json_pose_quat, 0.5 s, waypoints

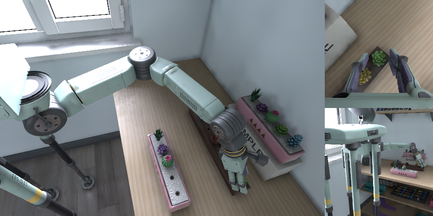R 789 -335 834, 30 -39 -87, -78 -63 1, 55. Base. Camera 447 -439 1423, 24 61 -75, 95 -32 4
{"arm": {"position": [0.789, -0.335, 0.834], "rotation": [0.113, 0.872, -0.417, 0.229], "gripper": 0.055}, "base": [0.000, 0.000, 0.000]}

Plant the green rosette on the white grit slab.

{"arm": {"position": [0.789, -0.335, 0.829], "gripper": 0.038}}
